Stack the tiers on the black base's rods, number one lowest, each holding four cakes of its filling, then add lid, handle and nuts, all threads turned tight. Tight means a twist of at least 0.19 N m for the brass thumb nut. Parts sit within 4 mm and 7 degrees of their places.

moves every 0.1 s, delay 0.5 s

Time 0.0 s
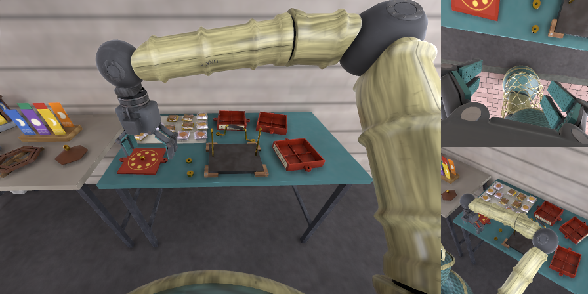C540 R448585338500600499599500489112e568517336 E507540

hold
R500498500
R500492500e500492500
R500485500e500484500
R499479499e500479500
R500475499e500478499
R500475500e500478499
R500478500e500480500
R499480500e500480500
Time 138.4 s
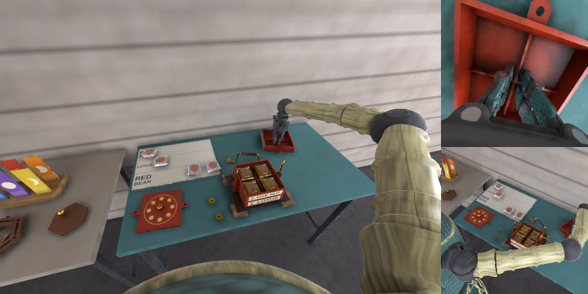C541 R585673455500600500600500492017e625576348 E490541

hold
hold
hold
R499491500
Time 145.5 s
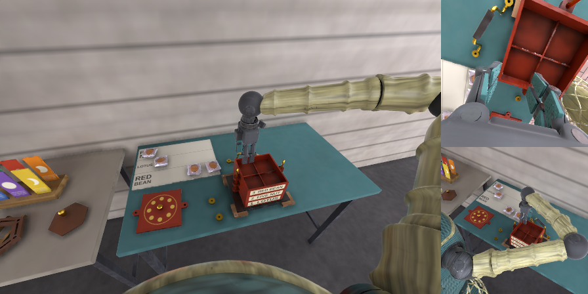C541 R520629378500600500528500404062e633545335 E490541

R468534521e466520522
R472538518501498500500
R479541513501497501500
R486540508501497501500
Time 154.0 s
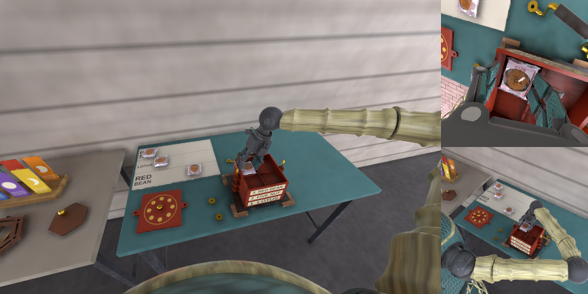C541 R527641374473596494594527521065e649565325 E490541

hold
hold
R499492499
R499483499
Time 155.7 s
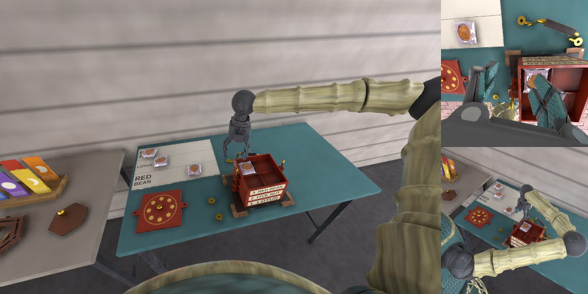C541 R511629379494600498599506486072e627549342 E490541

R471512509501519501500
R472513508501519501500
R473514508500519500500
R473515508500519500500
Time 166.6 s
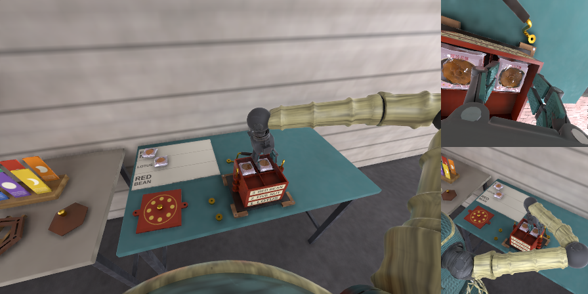C541 R547641379527596506594472522066e639553332 E490541

R445501512497499513500e474504523
R445502512498499510506e469502525
R445504512499499506500e462501528
R445505512e456499529
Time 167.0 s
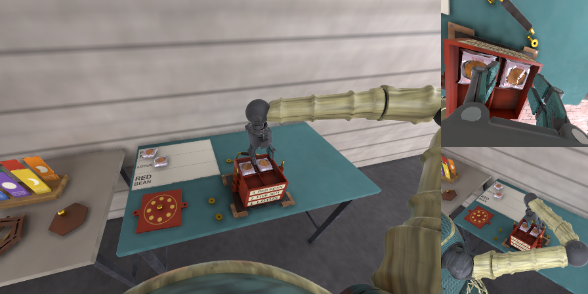C541 R540634381519598505595480522066e637550333 E490541

R445506512e452499528
R446506512501499500506
R446508512
R446509512500499501500
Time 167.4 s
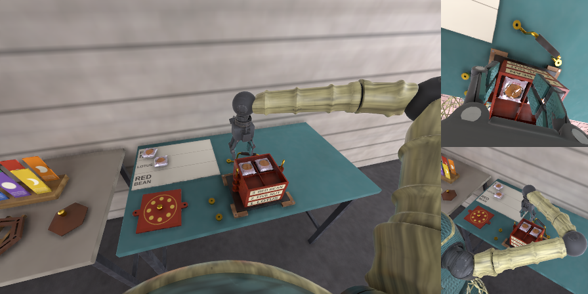C541 R517633386502600500597498524070e626551343 E490541

R446509512500499501500
R447510512
R446511512501499500500
R446512512
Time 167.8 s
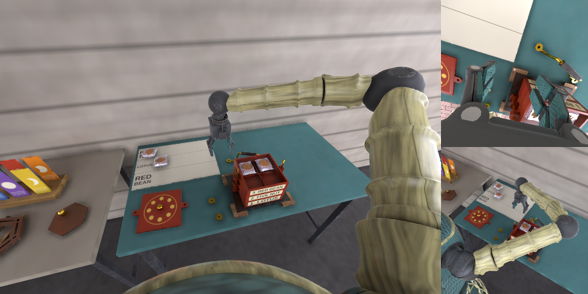C541 R494635391500600500597500525078e605550355 E490541

R447513512
R448513512501499501500
R448515512
R448516512501499500500
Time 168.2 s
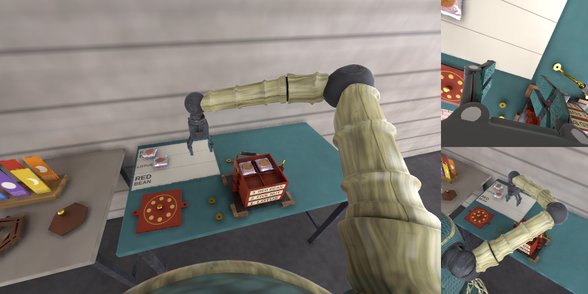C541 R470639396500600499597500526078e583552363 E490541

R449519512
R450522511
R455526510501499501500
R463528509
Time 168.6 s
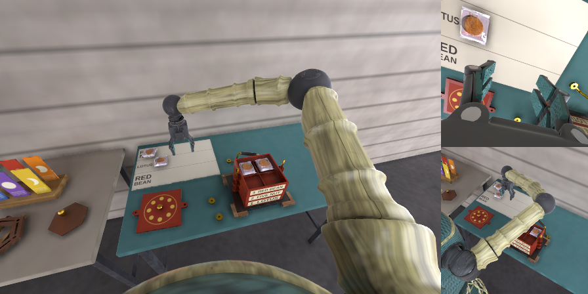C541 R447644401500600499596500527078e560556368 E490541

R477525506
R490519502
R498510501
hold
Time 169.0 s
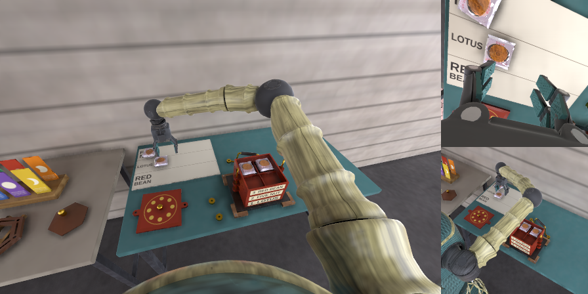C541 R425652406501600499596500528078e536564369 E490541

hold
hold
hold
hold
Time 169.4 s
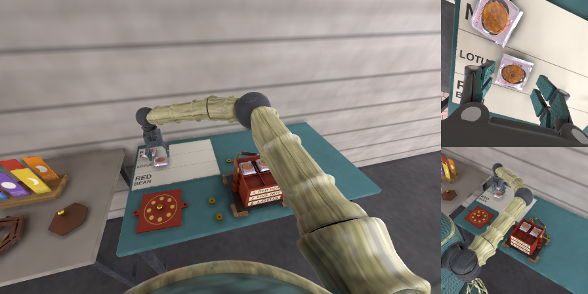C541 R414662408500600499596500529078e524573368 E490541

R501501500
hold
R500500500
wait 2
R499507499500502500500
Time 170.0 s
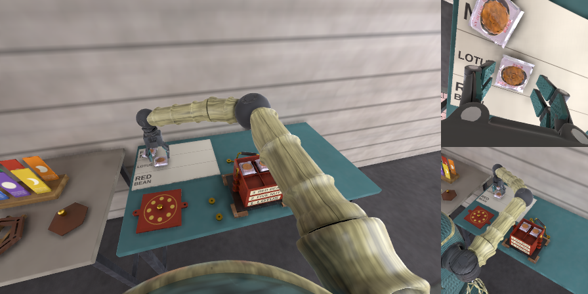C541 R414663409500600500596500529078e523573368 E490541

R498514498500503500500
R499518498
R499516500
R500509500
hold
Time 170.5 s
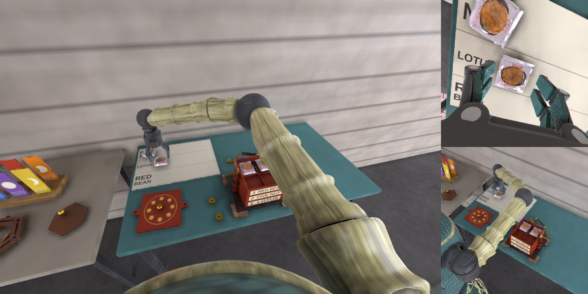C541 R414663409500600500596500529078e524573368 E490541

hold
R500500500500500500472
hold
hold
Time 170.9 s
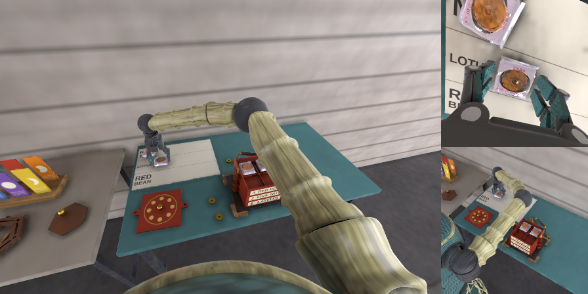C541 R414670408500600500597500526078e522577368 E490541

hold
hold
hold
R500501500500500500496
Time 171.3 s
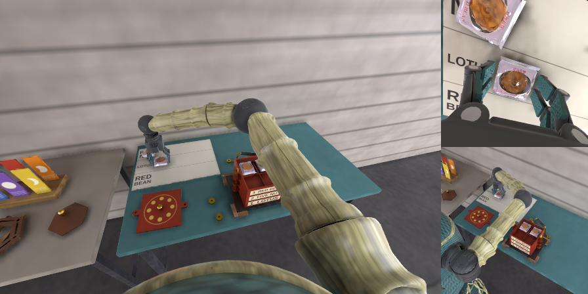C541 R414671408500600500597500526078e522577368 E490541

hold
hold
hold
hold
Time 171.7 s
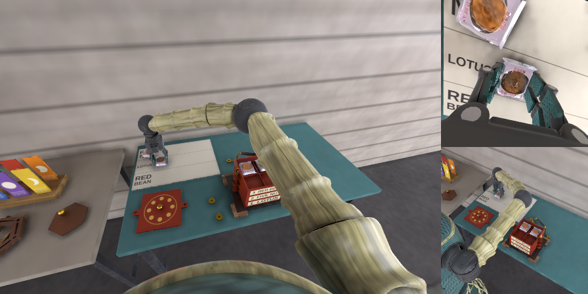C541 R414670408500600500597500526053e522577368 E490541

hold
R500501500500500499496
R500500500500500499508
R500501500500500500510
R500500499
R500493499500500500490
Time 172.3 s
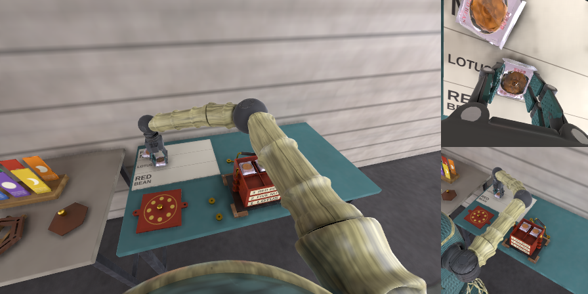C541 R413670408499600500597501526051e522577368 E490541

R502484499
R510473496
R520466491
R531464486
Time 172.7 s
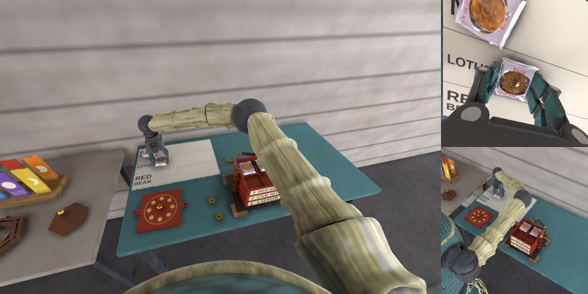C541 R414671408500600500597500526060e522577368 E490541

R538467483
R541470481
R543472480499501500500
R544473480
